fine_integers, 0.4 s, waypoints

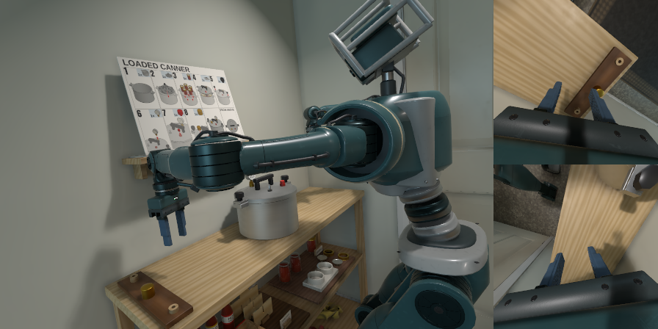R 397 -270 235, -1 0 -100, 87 50 -1, 46. L 460 451 139, -2 0 -100, -34 94 0, 52. Base. Camera -151 789 397, 68 -73 -13, -74 -67 -12
39672,-27036,23462,-15666,-27103,147,4553,46029,45124,13872,5369,-30758,7,5236,0,0,0

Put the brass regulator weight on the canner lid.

39693,-27055,23440,-15663,-27101,152,4553,47181,54728,5717,5239,-30832,-96,5236,-9,3,-1
